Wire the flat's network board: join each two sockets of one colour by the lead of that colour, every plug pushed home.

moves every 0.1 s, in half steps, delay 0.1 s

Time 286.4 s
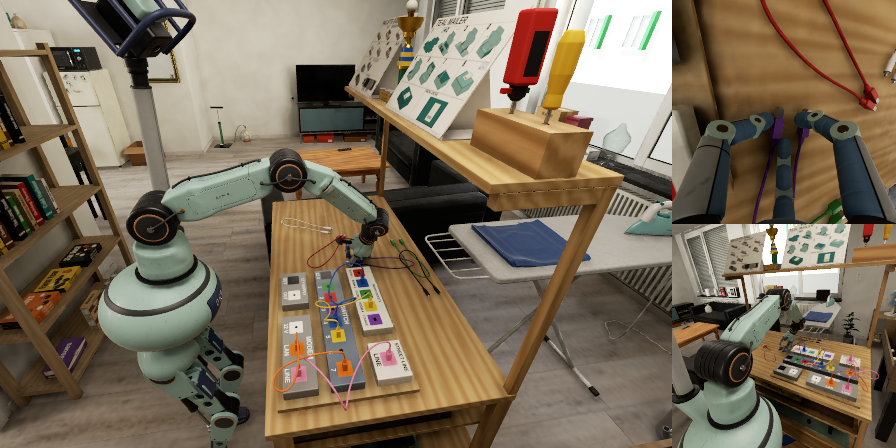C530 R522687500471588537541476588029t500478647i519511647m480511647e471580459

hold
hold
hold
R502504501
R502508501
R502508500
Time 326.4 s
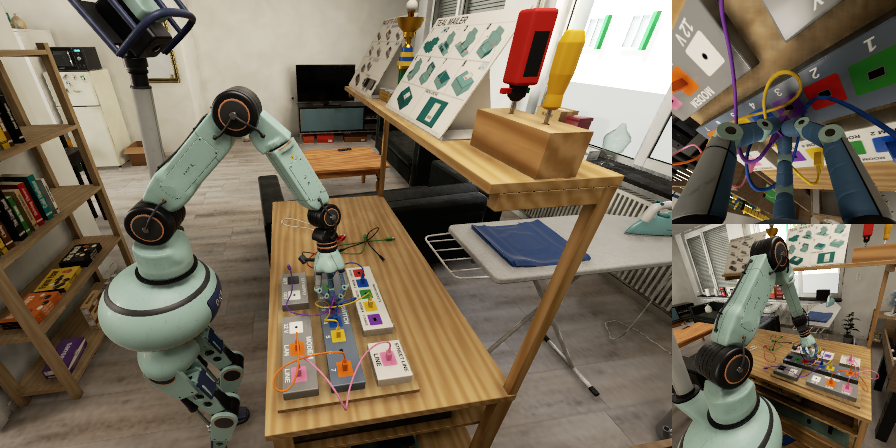C530 R504670429511595471581509558005t500487645i505503642m489508645e448538443

R500510500
R500508500
R500506500
R500506500
R500506500
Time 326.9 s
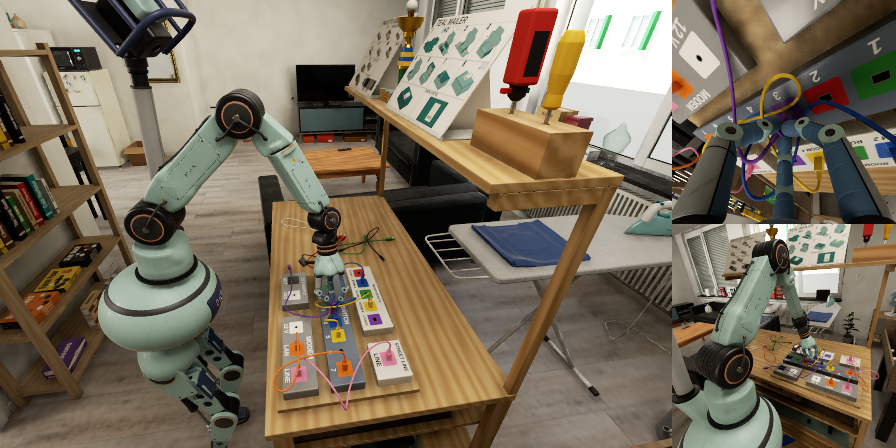C530 R504672429510595471581509558005t500487645i505503642m489508645e450539443

R502508500
R500508500t500508496i498499499m509490494
R500498500t500510496i496498498m511489493
R500498502t500511495i497499499m512489492
Rm512488492
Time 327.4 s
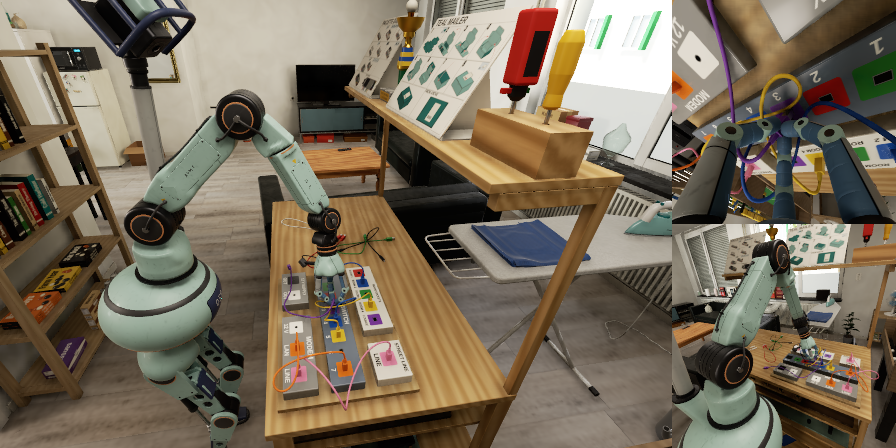C530 R504673429510595471581509558004t500488645i503502642m489507645e450539443

Ri499500500
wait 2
Rt500513493i496498497m515486489
R500504500t500515491i493496495m518484486
R499506502t500516491i492496495
R499508504t500517490i491495494m520483484
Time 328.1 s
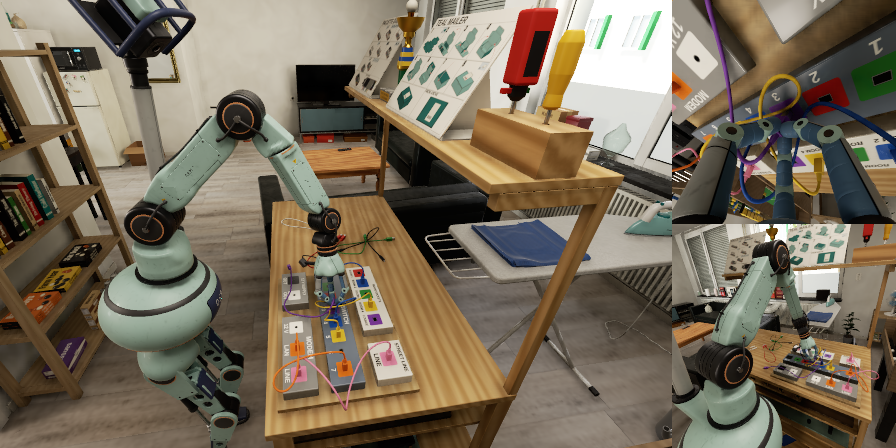C530 R504673429511595471581509558003t500488645i503502641m489507645e450540444

R499508506502500501500
R500506508t499519488i490494492m522481481
R498506509t499521486i488493490m525480478
R497506507502500500500t499522485i487493490m526479476
R499506504i488493491m526479477
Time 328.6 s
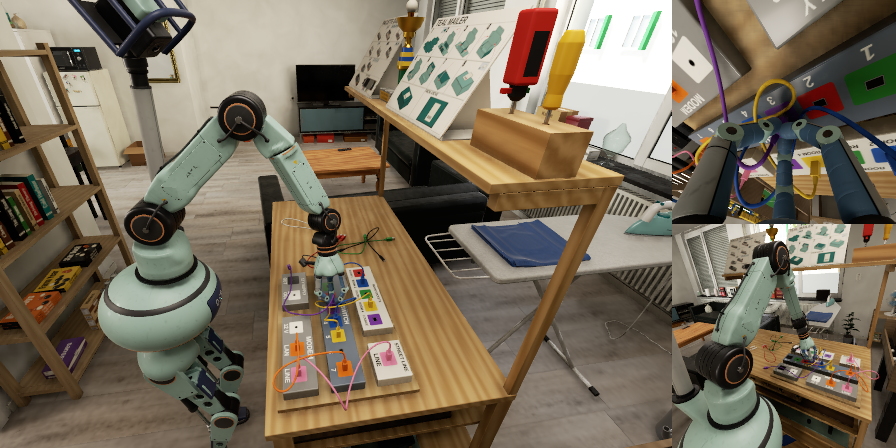C530 R504674431510596472581508559001t500489644i501501640m489507645e450540444

R500506502t499522486i489493492
R500506502
hold
hold
R500508502t499524484i488493491m528477474
R500510502t499525483i486492490m529477472
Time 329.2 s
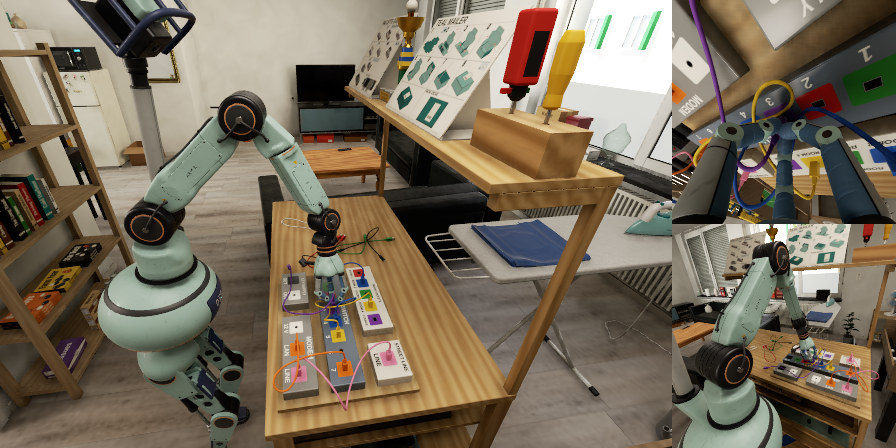C530 R504674431510596472581508558001t500489644i501501640m489507645e451540444

R500512500t499525482i486492489m530477471
R500512500t499525483m530476471
R500512500
R500512500
R500512500t499525483i487493490m530476470
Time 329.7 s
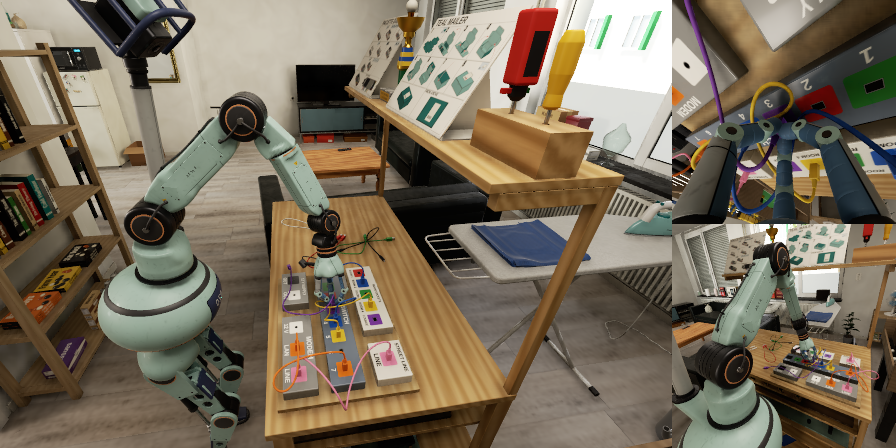C530 R504675431510596472581508558001t500489644i501501640m489507645e451541444

R500512500
R500512500
Rt499525483i488493491m529476472
R502514500
hold
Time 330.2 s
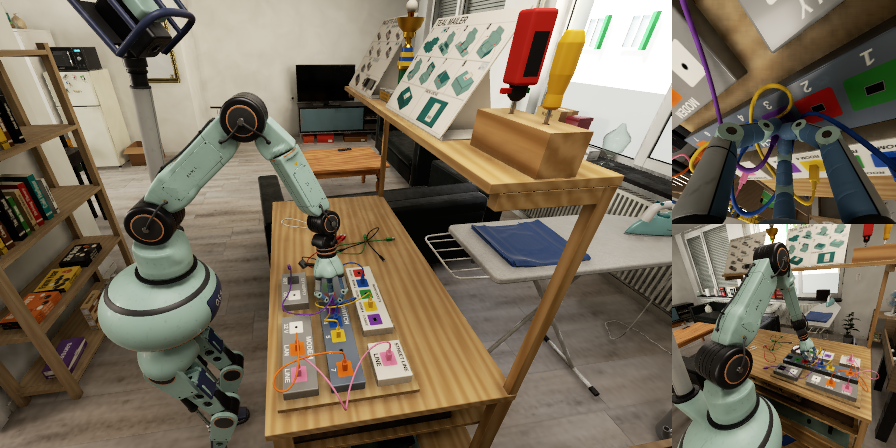C530 R504676431511595472581508558001t500489644i501501640m490508644e451541444

Rt500523486i482489483m530482476
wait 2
R502504500t500516491i487492489m522486485
R502506500t500505498i496497498m507495497
R502504500t500499500i501501500m499500500
R501500498t500497500i503502501m497501500
R501490498t500495500i507504501m495502500
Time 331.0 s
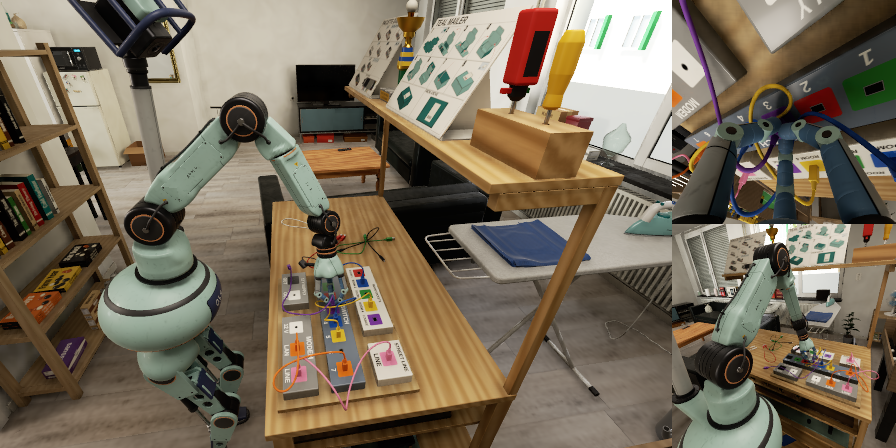C530 R504676431510596473581508558003t500487645i501501640m489509645e451541444

R500478500t500491501i515508504m492503501
R498464500501500496500t500490501i515508505m493502501
R496452501502498489500t500495501
R495432503501498487500i506503503
R492414508503498487500
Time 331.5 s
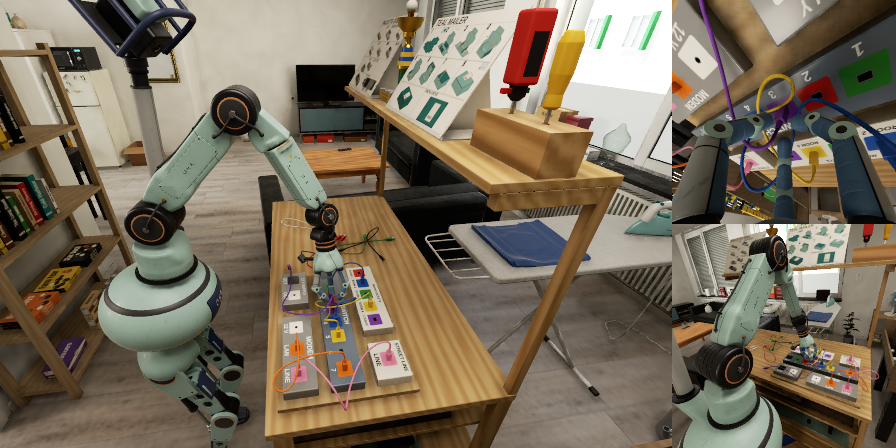C530 R504666431515595474581503559028t500477646i517510645m481511646e442533443

R484400518507496488500
R474400529513494495500
R459422546521490503500
R447454562527486512500
R444480568531482517500
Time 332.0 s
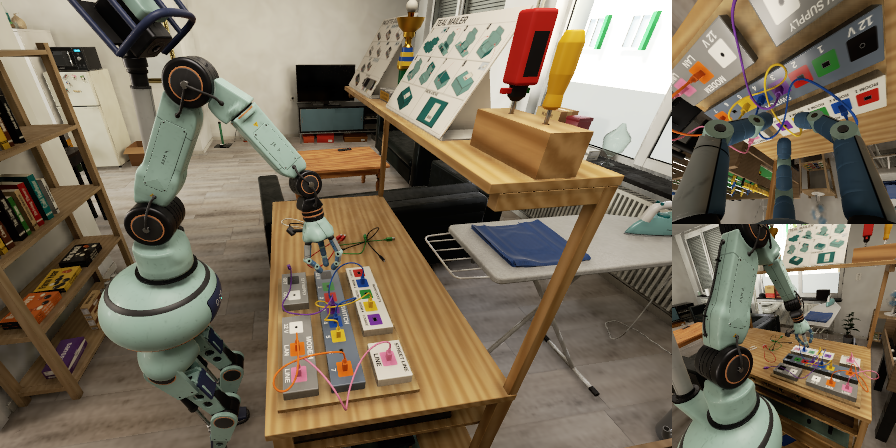C530 R497643440521597487577492564029t500477646i519511646m480512646e420519442

R444496568533482519500
R446504566537482516500
R447508564541484515500
R450524561543486517500
R456544557545490516500
